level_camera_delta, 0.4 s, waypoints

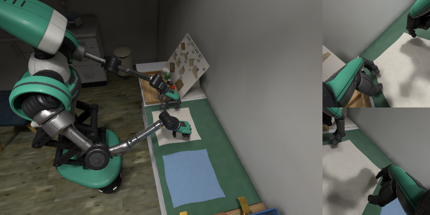R 149 813 504, 1 100 -1, 94 0 33, 36, tips 15 12 124, 15 82 125, 6 44 74, -10 40 66, -21 39 60. L 107 808 700, 0 100 -1, -100 0 -6, 30, tips 14 -24 124, 23 -69 126, 7 -69 126, -10 -40 66, -21 -39 60. Base. Camera 863, 4 76 65, 100 -5 0

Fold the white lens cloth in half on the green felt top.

R500500500500500500499t500500500i500500500m500499500r501500500l500500500 L500500500500500500528t501530501i494469500m499526462r500500500l501500499 B500500500
